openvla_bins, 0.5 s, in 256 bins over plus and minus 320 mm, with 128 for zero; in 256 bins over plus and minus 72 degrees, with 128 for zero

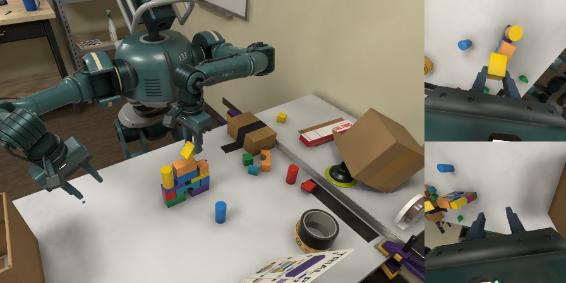R -295 104 682, 25 61 76, -71 64 -29, 46. L -54 11 828, 1 78 63, -66 -47 58, 33. Base. Camera 744, 0 -78 -63

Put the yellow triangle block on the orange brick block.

128 128 128 128 128 128 107 121 134 133 129 138 137 0 128 128 128
